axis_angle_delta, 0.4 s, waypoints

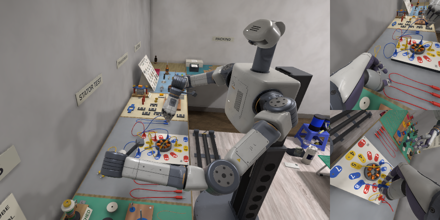R 434 -136 177, 23 -29 -93, 26 94 -23, 0, tips 16 35 124, 16 56 125, 7 45 63, -10 42 56, -22 41 51. L 612 198 158, -43 -25 -87, -50 86 0, 8, tips 15 -30 125, 15 -63 125, 6 -43 74, -10 -40 66, -22 -39 60. Base. Camera 550 777 744, -9 -87 -48, -100 9 3

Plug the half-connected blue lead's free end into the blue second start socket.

right position: 6.8 9.9 -1.6; rotation: -0.12 -0.89 -0.43 27.0; gripper: 0.0; thumb: 0.3 1.8 -0.6; index: 0.3 -1.7 -0.7; middle: 0.0 -0.1 0.0; ring: 0.0 0.1 -0.1; little: 0.0 0.0 0.0
left position: 0.0 0.0 0.0; rotation: -0.91 0.04 0.42 0.1; gripper: 0.8; thumb: 0.1 0.0 0.0; index: 0.0 -0.1 0.0; middle: 0.0 0.0 0.0; ring: 0.0 -0.1 0.0; little: 0.1 0.0 0.0
base: 0.0 0.0 0.0
